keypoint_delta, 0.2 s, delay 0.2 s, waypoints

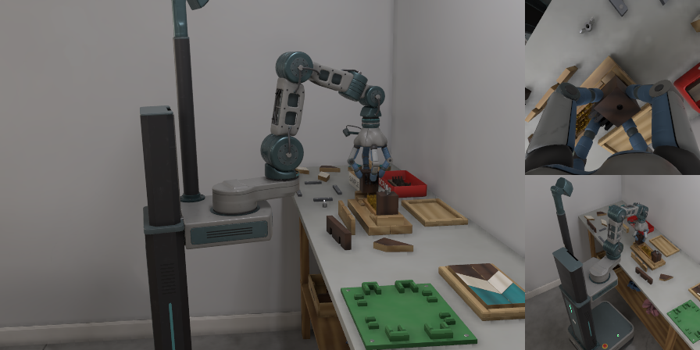R 351 417 1777, 0 100 -1, 100 0 5, 49, tips 0 -34 157, 43 0 157, 0 34 157, -43 0 157. Base. Camera 1407, -1 22 97, 100 3 0

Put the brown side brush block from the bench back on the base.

R500524499514500503486500501t500508498i486501497m500484494r513501496 B500500500
